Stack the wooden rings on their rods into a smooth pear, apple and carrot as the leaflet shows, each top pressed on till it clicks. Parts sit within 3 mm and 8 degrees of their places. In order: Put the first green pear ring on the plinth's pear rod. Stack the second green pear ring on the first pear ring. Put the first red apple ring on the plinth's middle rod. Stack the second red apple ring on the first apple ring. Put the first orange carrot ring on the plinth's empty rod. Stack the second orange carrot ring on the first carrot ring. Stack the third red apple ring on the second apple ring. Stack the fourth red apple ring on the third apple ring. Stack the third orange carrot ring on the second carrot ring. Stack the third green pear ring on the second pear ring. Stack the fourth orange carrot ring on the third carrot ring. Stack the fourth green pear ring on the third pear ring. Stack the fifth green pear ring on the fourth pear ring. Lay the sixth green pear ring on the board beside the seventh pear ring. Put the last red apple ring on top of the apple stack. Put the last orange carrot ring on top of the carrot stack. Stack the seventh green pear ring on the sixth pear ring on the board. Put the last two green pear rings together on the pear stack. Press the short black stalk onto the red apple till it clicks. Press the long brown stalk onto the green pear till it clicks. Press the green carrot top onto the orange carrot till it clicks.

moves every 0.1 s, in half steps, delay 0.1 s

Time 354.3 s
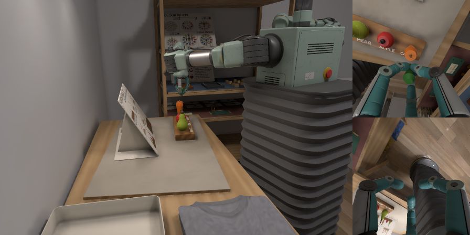C518 R639548604500600500530500405035t500474632i522513632m478513633e708498609 L503581606500600500420500561005t500506645i509494646m488493646e497530536

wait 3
Lt499485491m528512480
hold
hold
L487512494499500497500
L476526493499500495500
L476530493
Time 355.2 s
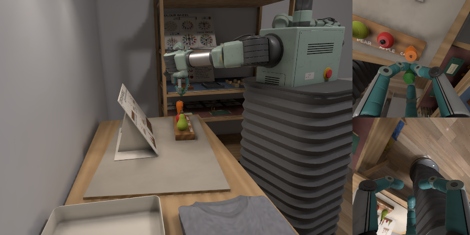C518 R639548604500600500530500405035t500474632i522513632m478513633e708498609 L503582606500600500420500561005t500506646i510494646m488493646e497530535

L484524495
L493516496501500498500
L499514497
L501514498
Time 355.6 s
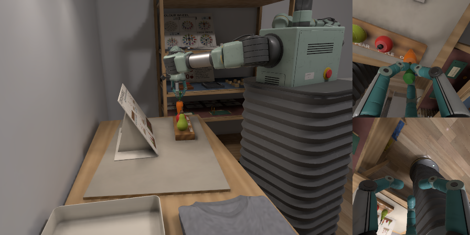C518 R639548604500600500530500405035t500474632i522513632m478513633e708498609 L499586605502600499420502561005t500506646i510494646m488493646e497533535

L501514498
L499510497t499486492i472511480
L499506497
hold
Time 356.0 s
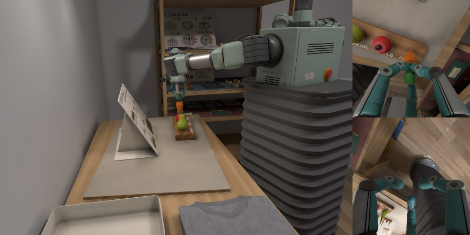C518 R639548604500600500530500405035t500474632i522513632m478513633e708498609 L500589605503600499420502561005t500506646i509494646m488493646e497534535

hold
hold
L500504496
L500510496
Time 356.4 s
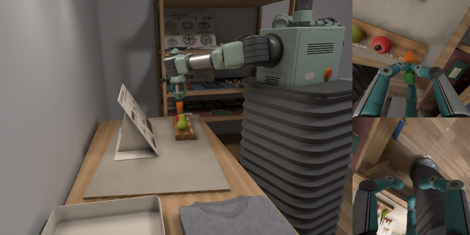C518 R639548604500600500530500405035t500474632i522513632m478513633e708498609 L500589605503600499420502561005t500506646i509494646m488493646e497535535

L499514497
L499518497
L499520497
hold
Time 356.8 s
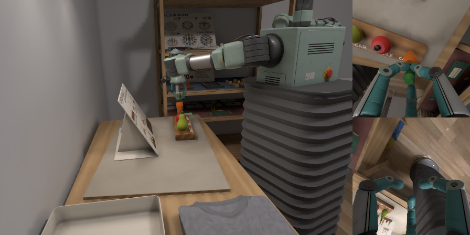C518 R639548604500600500530500405035t500474632i522513632m478513633e708498609 L500590605503600500420502561005t500506646i509494646m488493646e497535535

Lt499486492i473510481m529511480
Lt500482488i476515482m525514482
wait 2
L498510496
L498504496
L498496496
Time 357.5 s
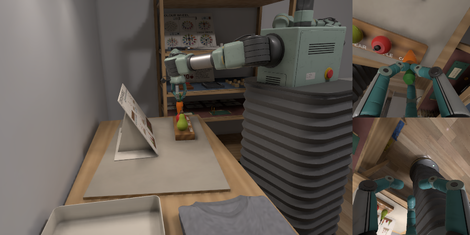C518 R639548604500600500531500405035t500474632i522513632m478513633e708499609 L500590605503600500420502561005t500506645i509494645m488493645e497535535

L499490497
hold
L500490496
hold
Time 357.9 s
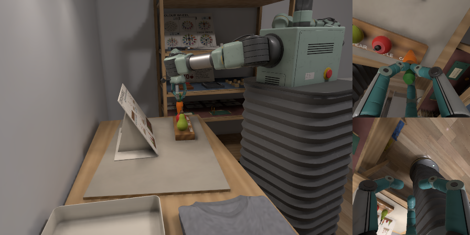C518 R639548604500600500530500405035t500474632i522513632m478513633e708499609 L500590605503600499421503561005t500506645i509494645m488493646e497535535

L500490496
hold
hold
L501494498
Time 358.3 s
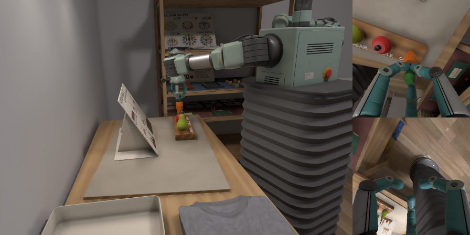C518 R639548604500600500530500405035t500474632i522513632m478513633e708498609 L499590605503600499420502561005t500506645i510494645m488494646e497535534

L501498498t500486492i481511488m520511488
Lt500495498i493504497m507504497
Lt500501500i501500500m499500500
Lt500502500i502499500m498499500
Lt500503499i502499499m498499499
